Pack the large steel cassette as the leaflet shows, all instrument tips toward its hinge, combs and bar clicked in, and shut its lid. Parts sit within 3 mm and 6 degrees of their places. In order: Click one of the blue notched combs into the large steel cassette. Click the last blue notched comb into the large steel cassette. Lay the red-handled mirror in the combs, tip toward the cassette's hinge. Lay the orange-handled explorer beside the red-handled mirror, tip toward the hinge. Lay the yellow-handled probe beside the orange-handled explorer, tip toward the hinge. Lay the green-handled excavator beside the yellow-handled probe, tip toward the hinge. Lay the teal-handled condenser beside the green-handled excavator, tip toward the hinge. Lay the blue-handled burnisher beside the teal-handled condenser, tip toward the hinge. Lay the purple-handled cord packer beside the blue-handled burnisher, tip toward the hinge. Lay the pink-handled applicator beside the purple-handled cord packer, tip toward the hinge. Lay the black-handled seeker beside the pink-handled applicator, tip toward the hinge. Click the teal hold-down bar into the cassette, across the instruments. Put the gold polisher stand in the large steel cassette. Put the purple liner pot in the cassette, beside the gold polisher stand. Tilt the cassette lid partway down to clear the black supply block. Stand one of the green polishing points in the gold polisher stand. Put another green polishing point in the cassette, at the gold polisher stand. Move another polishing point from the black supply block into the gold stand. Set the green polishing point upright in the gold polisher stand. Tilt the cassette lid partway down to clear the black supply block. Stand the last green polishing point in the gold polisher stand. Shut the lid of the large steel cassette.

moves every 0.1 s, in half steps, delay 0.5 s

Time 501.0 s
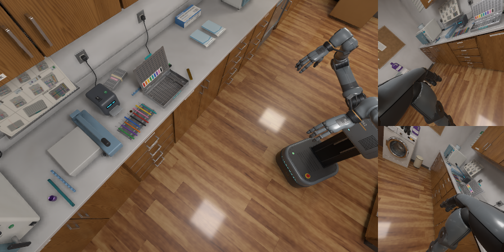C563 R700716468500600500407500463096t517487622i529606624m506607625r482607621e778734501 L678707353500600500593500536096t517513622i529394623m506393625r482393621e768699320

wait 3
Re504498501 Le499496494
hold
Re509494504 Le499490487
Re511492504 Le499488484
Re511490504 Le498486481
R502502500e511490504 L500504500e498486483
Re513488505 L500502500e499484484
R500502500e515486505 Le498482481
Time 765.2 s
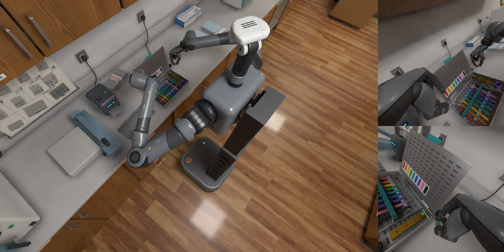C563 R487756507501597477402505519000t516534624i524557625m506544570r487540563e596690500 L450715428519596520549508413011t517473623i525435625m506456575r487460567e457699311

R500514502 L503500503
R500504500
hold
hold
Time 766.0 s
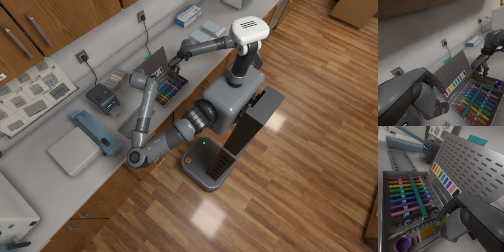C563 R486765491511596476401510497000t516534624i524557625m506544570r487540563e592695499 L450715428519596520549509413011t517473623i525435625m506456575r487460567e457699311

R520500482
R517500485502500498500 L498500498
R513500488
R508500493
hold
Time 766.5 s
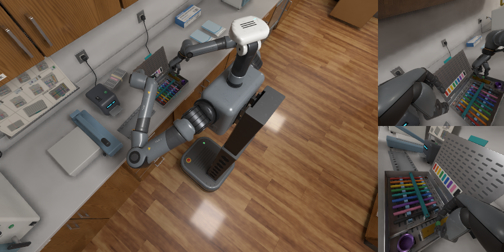C563 R488765490511596476401510497000t516534624i524557625m506544570r487540563e593695499 L450715428519596520549509413011t517473623i525435625m506456575r487460567e457699311

hold
hold
hold
R500500500500500498500
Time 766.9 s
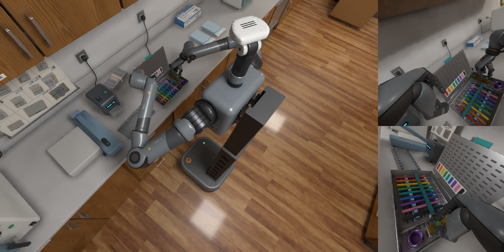C563 R491765487512597478401511497000t516534624i524557625m506544570r487540563e596694499 L450715428519596520549509413011t517473623i525435625m506456575r487460567e458699310

hold
R500502500500502498500
R500504500500502498500
R502506500500500498500
R500506500
R500504500
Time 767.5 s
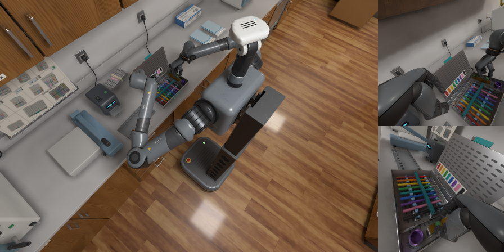C563 R491765487512597478401512497000t516534624i524557625m506544570r487540563e596694499 L450715428519596520549509413011t517473623i525435625m506456575r487460567e458699310

R500504500
R502504500 L502498500
R502506500
R500508500
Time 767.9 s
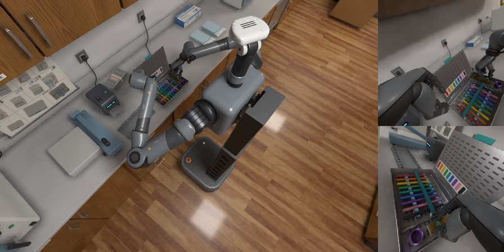C563 R491766487514597478401514498000t516534624i524557625m506544570r487540563e596694499 L450715428519596520549509413011t517473623i525435625m506456575r487460567e458699310

R500508500
R500506500
R500506500
R502506498 L500500500
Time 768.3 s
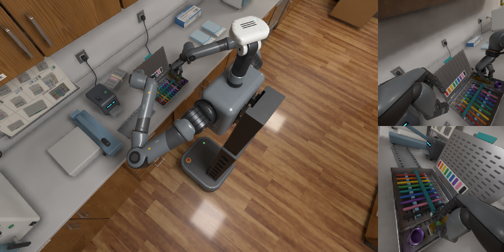C563 R491767487514597478401513498000t516534624i524557625m506544570r487540563e596695499 L450715428519596520549509413011t517473623i525435625m506456575r487460567e458699310

R500502498
R500500500
hold
hold
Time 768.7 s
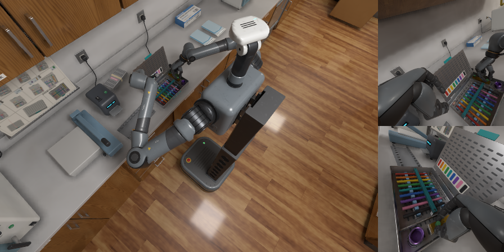C563 R491768487514597478401513498000t516534624i524557625m506544570r487540563e595696499 L450715428519596520549509413011t517473623i525435625m506456575r487460567e457699310

Rt501502499i500498499
Rt500501500i500499500 L500500498
Rt500499500i500501500
Rt500498500i500502500 L500500500
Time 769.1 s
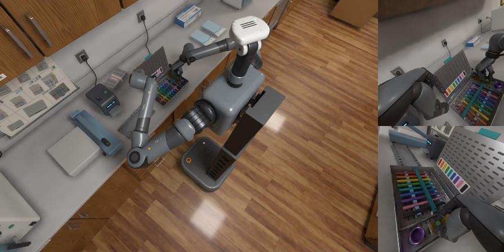C563 R491769487514597478401513498000t516534624i524557625m506544570r487540563e595696499 L450715428519596520549509413011t517473623i525435625m506456575r487460567e457699311

Rt500497500i500503500
Rt500497500i500504500
hold
Rt500499500i500504500
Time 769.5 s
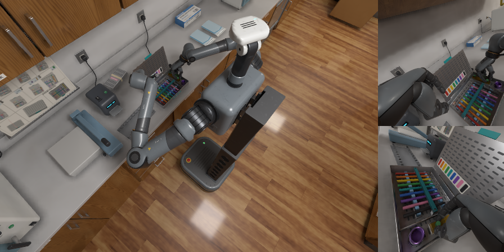C563 R491769487514597478401513498001t516533624i524558625m506544570r487540563e595696499 L450715428519596520549509413011t517473623i525435625m506456575r487460567e458699310

R500492500
R500478500t500499500i500501500
R498470502504506501500m500500501r500500501
R496472501509518504500t501500500i500499500m500500503r500500502
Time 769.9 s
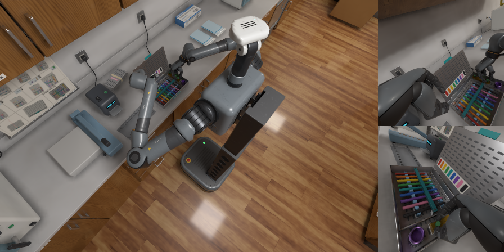C563 R491769487514597478401513498005t516531624i525560625m506544570r487540563e595696499 L450715428519596520549509413011t517473623i525435625m506456575r487460567e458699310

R493478503515530507500t500501500m500500504r500500503
R490486506521542509500
R488494508525550507500m500500502
R489498512525552505500r500500501
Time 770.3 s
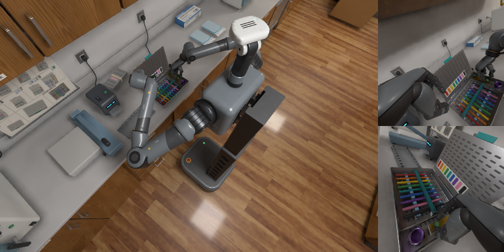C563 R491766487513597478401513499007t516530624i525563625m506544570r487540563e596695499 L450715428519596520549508413011t517473623i525435625m506456575r487460567e458699310

R489502514525552505500
R489504514528554504500e469548481
R493508515525550499500
R493510513521542498500
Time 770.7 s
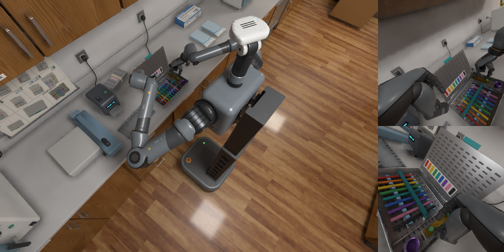C563 R489762488505599488404507525006t516531624i525562625m506544574r487540566e599696498 L450715428519596520549509413011t517473623i525435625m506456575r487460567e458699310

R496510511517532498500
R498510508511522498500
R501508504506512499500
hold
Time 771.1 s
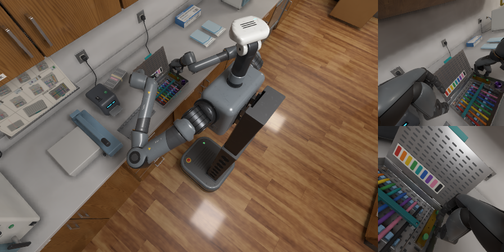C563 R487762492501600507421496561006t516531624i525562625m506544574r487540567e596707494 L450715428519596520549509413011t517473623i525435625m506456575r487460567e458699310

hold
R502500500
hold
hold
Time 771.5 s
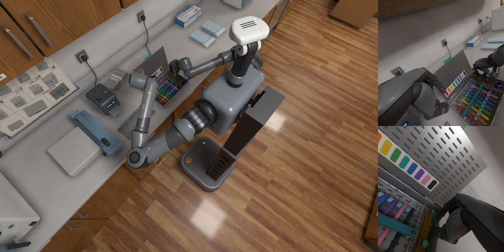C563 R487764495504599516436490576006t516531624i525562625m506544574r487540567e589713491 L450715428519596520549509413011t517473623i525435625m506456575r487460567e458699310

hold
R500502500498500500500
R500506502494500501500
R502510502493498503500
R502512502496498501500
R500510500
R500510500
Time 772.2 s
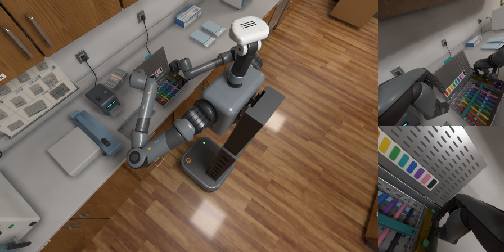C563 R487765495504599517437490577006t516531624i525562625m506544574r487540567e589713490 L450715428519596520549509413011t517473623i525435625m506456575r487460567e458699310

R500512500
R502512500
R502510500
R502508502
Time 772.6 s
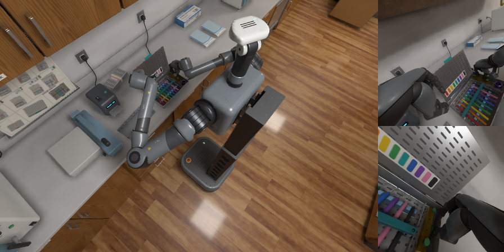C563 R487767495504599513436492576006t516531624i525562625m506544574r487540567e590714490 L450715428519596520549509413011t517473623i525435625m506456575r487460567e458699310

R502508502
R502508500
R502508500
R502508500
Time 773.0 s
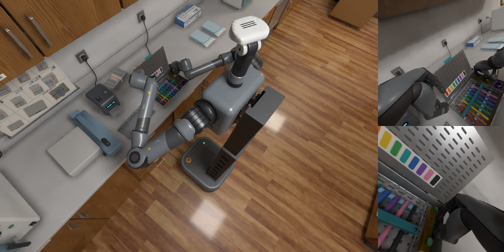C563 R487769495504599513436493576006t516531624i525562625m506544574r487540567e590714490 L450715428519596520549509413011t517473623i525435625m506456575r487460567e458699310

R502506500t500499500
R502506500
hold
hold
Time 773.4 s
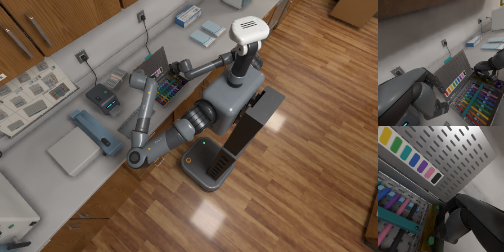C563 R487771496504599513436493576006t517531624i525562625m506544574r487540567e590715489 L450715428519596520549509413011t517473623i525435625m506456575r487460567e458699310

R500502502
hold
hold
Rt499498501
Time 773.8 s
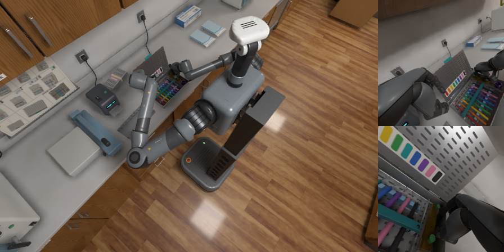C563 R488772496504599513436493576005t517531623i525562625m506544574r487540567e590715489 L450715428519596520549509413011t517473623i525435625m506456575r487460567e458699310

hold
R500504500
Rt499505500i499495500
Rt500506500
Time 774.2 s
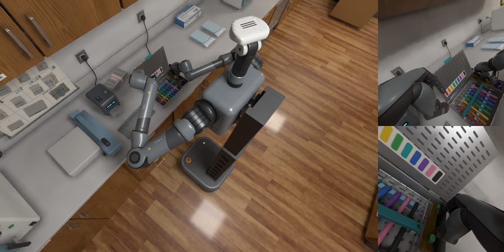C563 R487772496504599513436493576006t517531623i525562625m506544574r487540567e590715489 L450715428519596520549509413011t517473623i525435625m506456575r487460567e458699310

Rt500506500i500494500
Rt500508499i499493499
Rt500509499i499492499
Rt500504499i499491499
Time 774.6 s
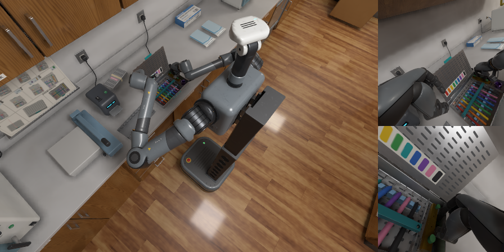C563 R487772496504599513436493576006t517530624i525562625m506544574r487540567e590715489 L450715428519596520549509413011t517473623i525435625m506456575r487460567e458699310

Rt500507498i499494498
Rt500511496i499491496m500500498r500500498
Rt500513496i499491495m500500497r500500497
hold
